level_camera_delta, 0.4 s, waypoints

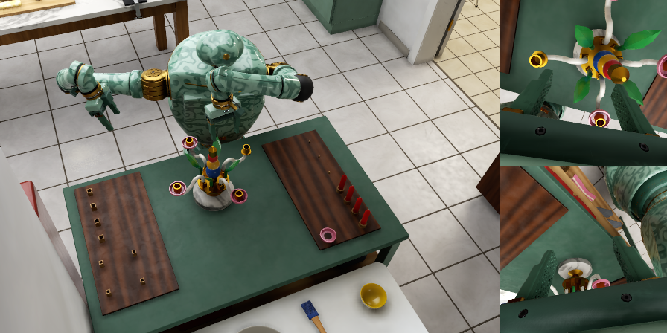R -433 1268 1218, 34 94 -3, 11 0 99, 70. L -31 1211 1114, 7 99 -14, -88 0 -47, 74. Base. Camera 1509, 3 78 63, 100 -4 0

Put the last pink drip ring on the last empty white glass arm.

R500500500500500500500 L626543425488485492500
